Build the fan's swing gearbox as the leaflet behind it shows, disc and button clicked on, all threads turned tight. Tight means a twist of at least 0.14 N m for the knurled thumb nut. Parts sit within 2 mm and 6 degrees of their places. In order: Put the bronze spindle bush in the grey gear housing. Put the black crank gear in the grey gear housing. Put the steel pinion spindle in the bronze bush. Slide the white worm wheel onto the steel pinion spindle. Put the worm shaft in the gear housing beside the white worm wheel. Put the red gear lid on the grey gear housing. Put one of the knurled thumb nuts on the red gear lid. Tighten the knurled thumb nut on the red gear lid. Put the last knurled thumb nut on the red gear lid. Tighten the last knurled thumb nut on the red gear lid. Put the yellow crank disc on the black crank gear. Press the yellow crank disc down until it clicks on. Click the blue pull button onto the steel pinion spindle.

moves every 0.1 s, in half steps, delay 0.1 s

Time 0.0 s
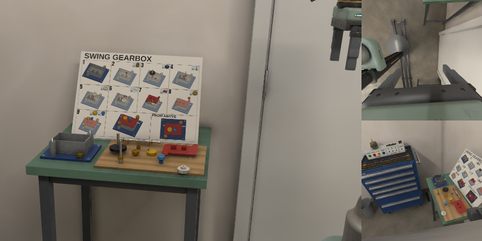C519 R595545500500600500506500600110e585475411

hold
B504500500
B513499500
B525499501
B538499501
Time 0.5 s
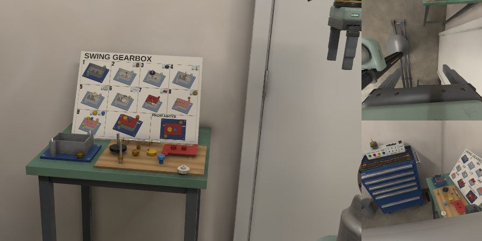C519 R590545500500600500505500600110e580475411

B548497501
B556497501
B561498502
B563497502
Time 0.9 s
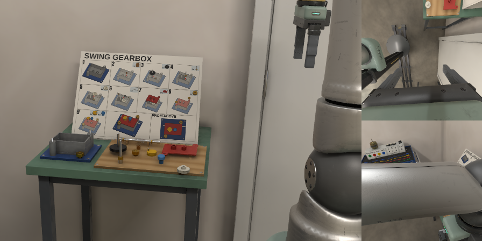C519 R562545503500600500505500600110e556475413

B562496501
B558497501
B552498501
B544498501
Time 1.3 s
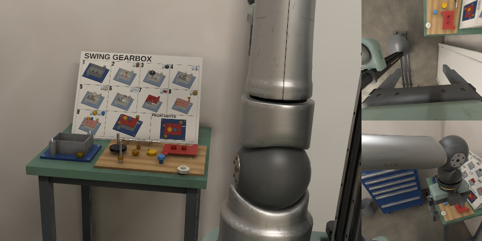C519 R539545505500600500505500600110e530475416

B533498501
B521498501
B509500500
hold
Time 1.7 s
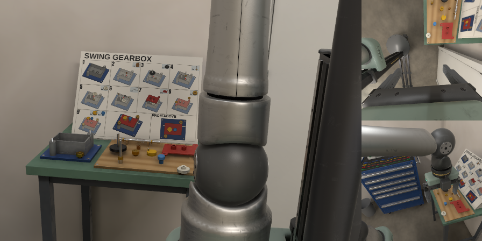C519 R529545506500600500504500600110e520475417

hold
hold
hold
hold
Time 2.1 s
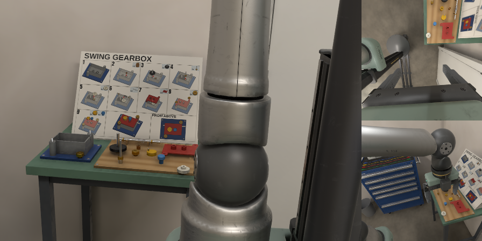C519 R530545506500600500505500600110e520475417

hold
hold
R482506515500508500460
R462514533500518500460
R446532549500528500460
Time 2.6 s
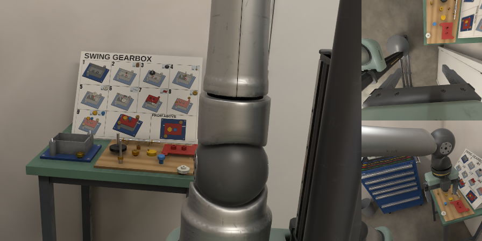C519 R525547510500600500511500599070e520476420

R439550557500534500460
R432558562500534500460
R432558562500534500468
R433558560502534501500
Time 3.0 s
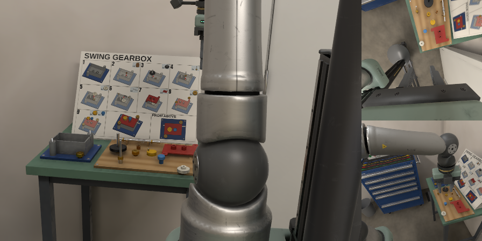C519 R511558523500600499536500593028e515480435

R433558560502536501500
R432558562500536500500
R432558562500534500500
R433558560502534501500
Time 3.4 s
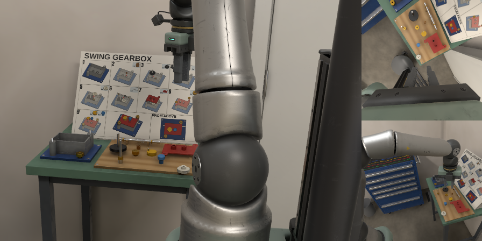C519 R498570534500600499557500582026e507489450

R434558559502534501500
R435560560500534500500
R435564560500534500500
R437568556503532499500
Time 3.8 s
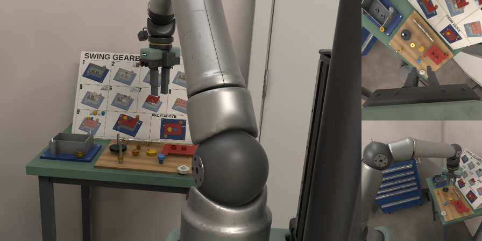C519 R481585549500600499579501562026e498502464

R445574551503528499500
R456586539502522501500
R471594527502516501500
R485594514500508500500
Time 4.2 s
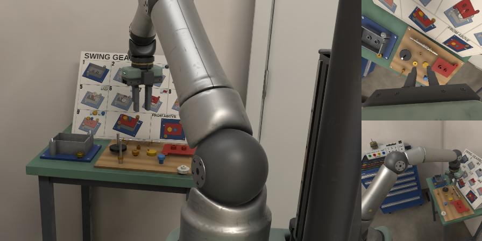C519 R472601557500600500588500548026e491516474

R494588506
R500568500
R501542498502500501500
R500520500
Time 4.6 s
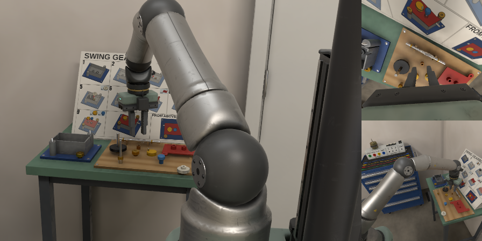C519 R471618559500600500589500546026e489523478

hold
hold
hold
hold
R503514499
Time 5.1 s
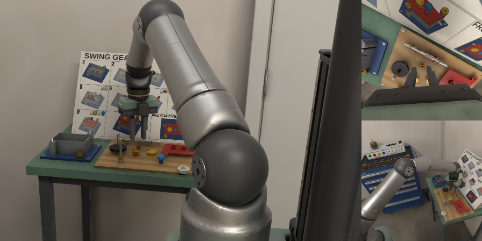C519 R471619559500600500589500546026e489523478

R504530498
R503532499
R500522500
R500512500
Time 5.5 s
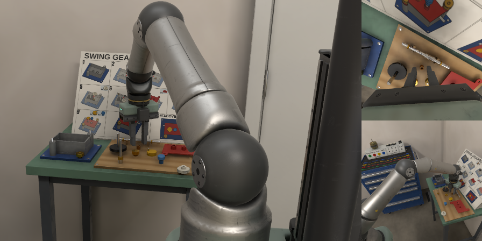C519 R471625558500600500589500546026e489526479

R500504500
hold
R500500500500500500474
hold
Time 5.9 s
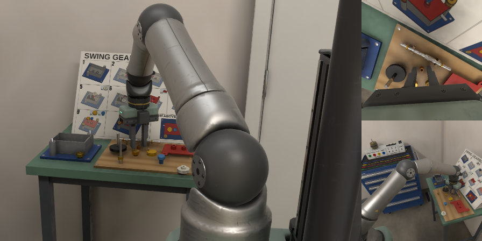C519 R471626558500600500589500546026e489526480

hold
hold
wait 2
R497470501
R489442498
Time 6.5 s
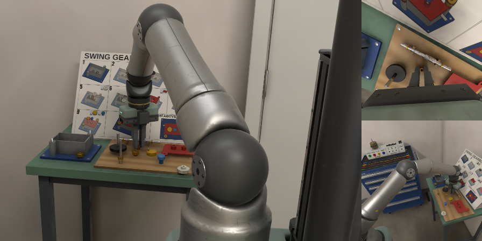C519 R471623559500600500589500546010e489525479

R468424495
R445428491
R422446487
R403472483
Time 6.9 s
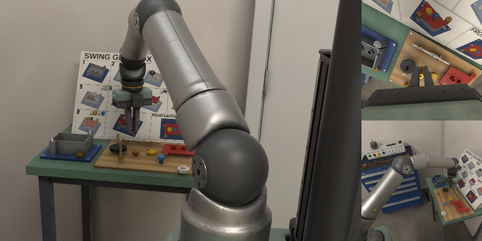C519 R462609557500600500589500546010e485521475

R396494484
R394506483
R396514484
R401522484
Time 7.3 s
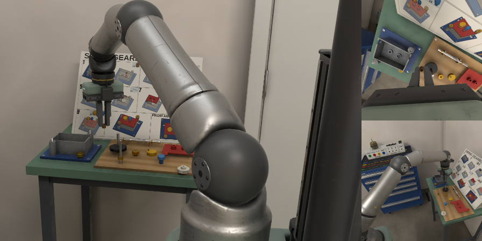C519 R440608553501600500589500546010e474528473

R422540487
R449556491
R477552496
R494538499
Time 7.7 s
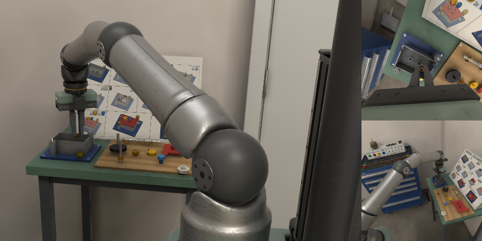C519 R425618551501600500589500546010e468538474

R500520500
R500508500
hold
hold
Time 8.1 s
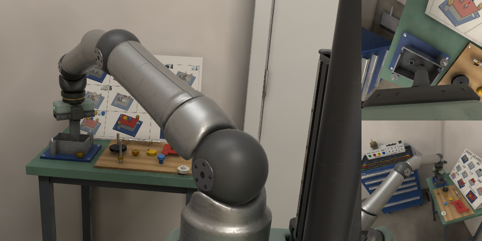C519 R424621551500600500589500546000e467539474

R500498500
R500496500500500500524
hold
hold
hold
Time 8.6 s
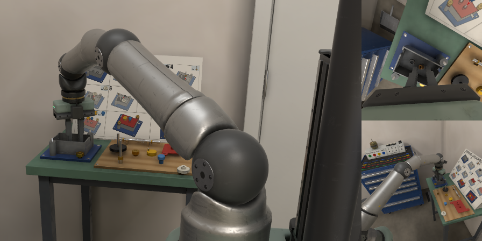C519 R424621551500600500589500546024e467539474

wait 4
R498500499500490500500
R498500499499480497500
R497500501499474497500
R497500501498472499500
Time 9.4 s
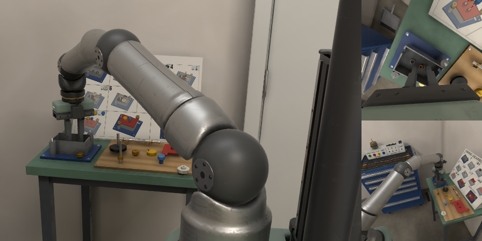C519 R424621550501600500582499557024e467540475

R499500502499470497500
R496500502499470497500
R495500501497472498500
R499500502497472498500
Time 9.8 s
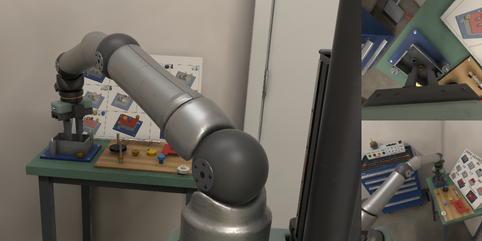C519 R423621551503600499568499574024e467543476

R499500502499470497500
R496502500499470497500
R496502500498472499500
R497502501498472499500
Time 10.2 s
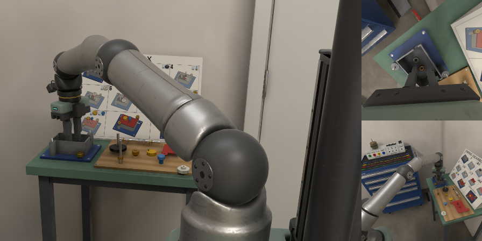C519 R423621551505600499549499587024e467546477

R497500501497474498500
R497504501497476498500
R500512500498484499500
R500516500500492500500
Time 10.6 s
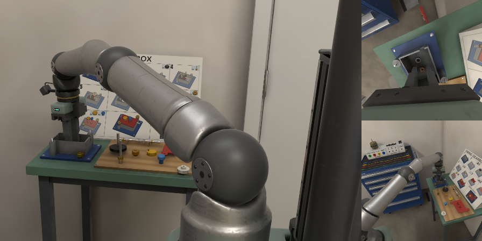C519 R422622551506600498534500594024e467549477

R500514500
hold
hold
hold
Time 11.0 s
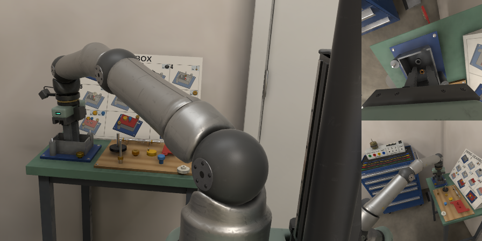C519 R422624551506600498532500595024e467550477

hold
R500500500500500500485
hold
hold
R500500500500500500497
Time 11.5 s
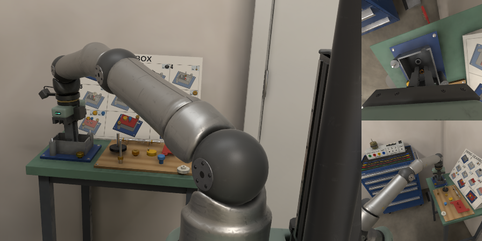C519 R422624551506600498532500595011e467550477

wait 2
R500496500500500504500
R500492500501498510500
R500490500505494519500
R503492499506492529500
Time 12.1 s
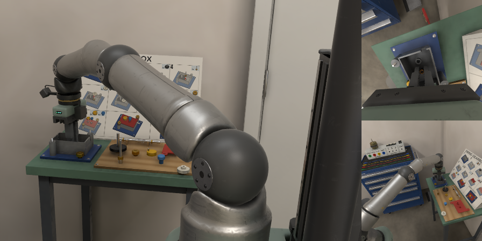C519 R422623551501600499531501595011e469542477

R503494499506492534500
R501496498508492535500
R501496498509492536500
R503496499509492536500
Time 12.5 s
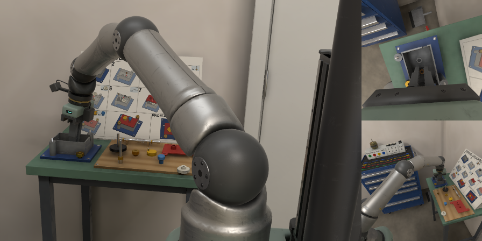C519 R423622551473596504524502597011e481528478

R502498501509492536500
R500500500508492535500
R503498499510492531500
R503500499509494528500
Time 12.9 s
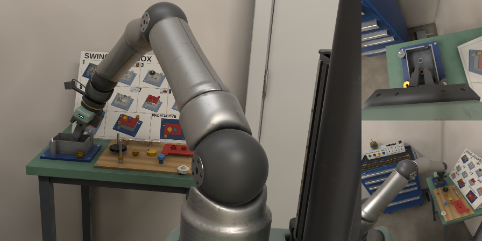C519 R423622551451587508518502598011e496525482

R500498500504496516500
hold
R498500499
hold
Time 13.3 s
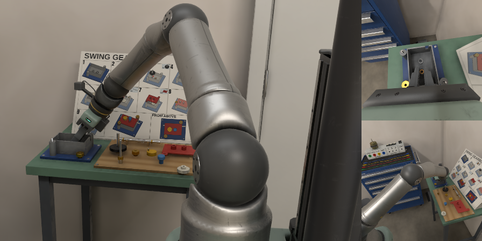C519 R423621551443582509516500599011e502526483

hold
hold
hold
R502504501502500501500
R502506501
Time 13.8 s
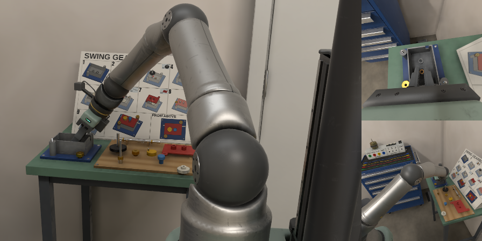C519 R423622551443581509516500599011e502526483

R502506501
R500506500
hold
hold
hold
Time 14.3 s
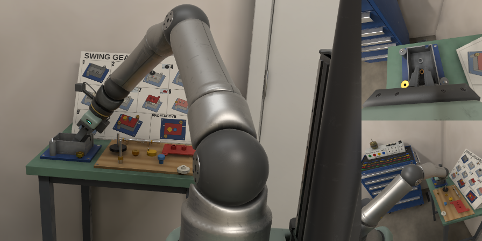C519 R423622551442581510516499599011e502526484

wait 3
R500504500
R498500499
hold
hold
R499502502
R497502501
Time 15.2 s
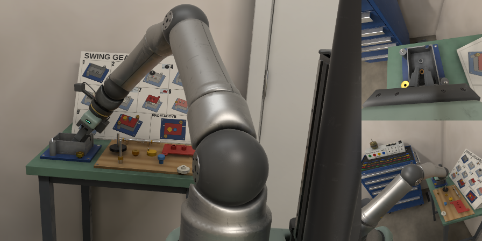C519 R423622551442581510516499599011e502526484

R498504499
hold
R500502500
hold
hold
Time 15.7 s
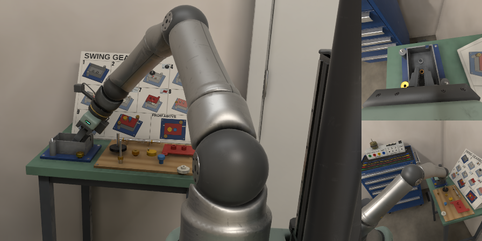C519 R423623551442581510516499599011e502526484

hold
hold
R500500500500500500509
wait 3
R500486500
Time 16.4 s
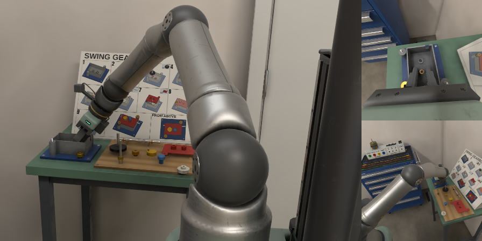C519 R423623551442581510516499599020e502526484

R502458501498500499500
R514446499495504493500
R538456499490510481500
R554472499488514472500
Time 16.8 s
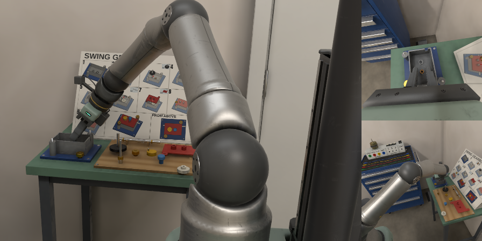C519 R427614551449585508519502598020e500520479

R558482499488516470500
R558488499488516470500
R558490499488516470500
R560488500490516469500
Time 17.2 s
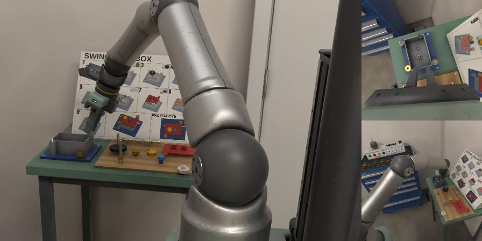C519 R438611551467594506530505595020e494515475

R561488498490518469500
R557490498492518470500
R551494500494516471500
R542498499495512476500
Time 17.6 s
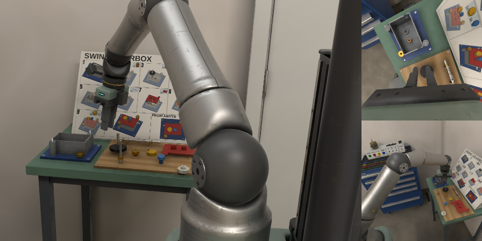C519 R451608550490599502544503590020e488515472

R528508500497508485500
R516510500498504492500
hold
hold
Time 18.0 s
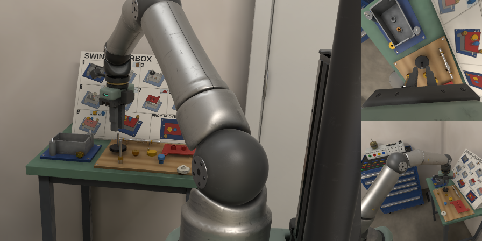C519 R456609550500600500548500588020e487516472

R500500500
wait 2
R500522500
R502542501
R500544500
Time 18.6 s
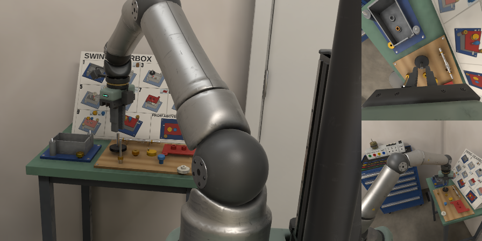C519 R456614551500600500548500588020e486518473

R500534500
R500518500
R500506500
hold
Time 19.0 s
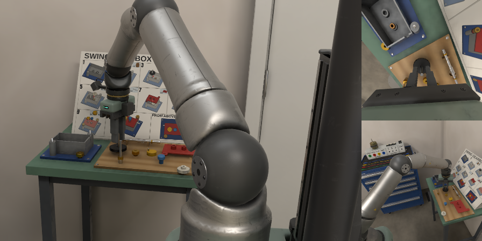C519 R456618551500600500548500588020e486520475

R500500500502500501480
hold
R500500500500500500500
R500500500
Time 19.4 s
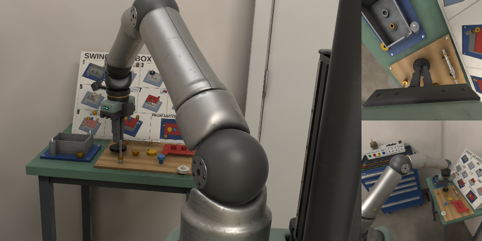C519 R456618550499600501548500588007e486519474

hold
hold
R500470500
R493444500500502500500
R458442501500510500500
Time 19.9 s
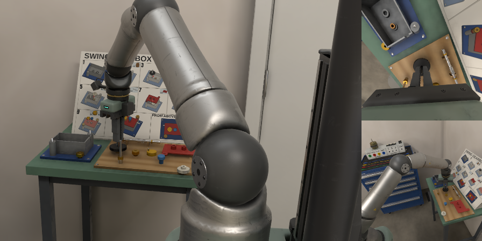C519 R456614551499600501549500587007e486517473

R420460502498520499500
R399476504498524499500
R394482503500526500500
R391488504500528500500
